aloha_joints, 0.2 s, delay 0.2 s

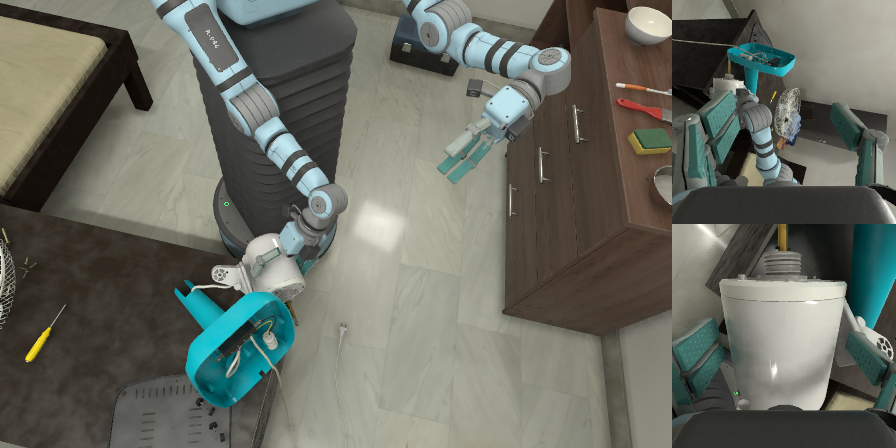R joints 37 -11 46 -41 -87 17, 472 -240 65, 2 -53 -85, -12 -84 52, 119. L joints 64 6 47 71 -96 21, 572 54 399, 11 -92 -38, 6 -38 92, 94. Torso joints 381. Camera 805 -392 966, -36 32 -88, 54 83 9
[1.122, 0.112, 0.815, 1.243, -1.676, 0.372, 0.78, 0.645, -0.197, 0.798, -0.716, -1.521, 0.299, 0.99, 0.381]

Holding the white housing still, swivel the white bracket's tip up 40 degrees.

[1.125, 0.112, 0.807, 1.243, -1.675, 0.368, 0.78, 0.682, -0.199, 0.661, -0.761, -1.466, 0.368, 0.94, 0.381]
